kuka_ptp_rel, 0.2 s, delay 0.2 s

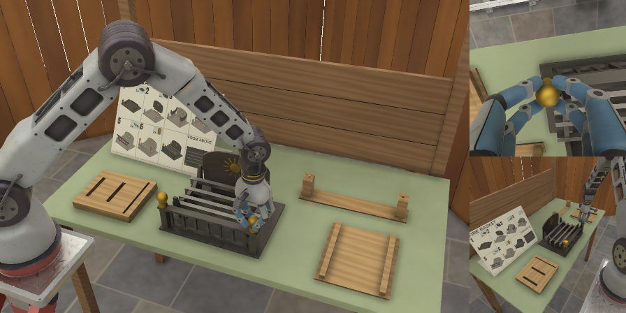R joints 54 43 100 0 37 -138, 561 -466 133, 0 0 -100, 11 99 0, 12, tips 19 -14 147, 18 14 147, -18 14 146, -18 -14 147. Torso joints 519. Base. Camera -332 -814 1057, 74 33 -59, 38 -92 -4

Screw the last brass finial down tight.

PTP_REL {A1 0.07, A2 0.02, A3 0.05, A4 -0.04, A5 -0.09, A6 25.13}
GRIP(0.0)
SET_index({index_x 0.0, index_y -1.2, index_z 0.1})
SET_middle({middle_x 0.0, middle_y -1.1, middle_z -0.7})
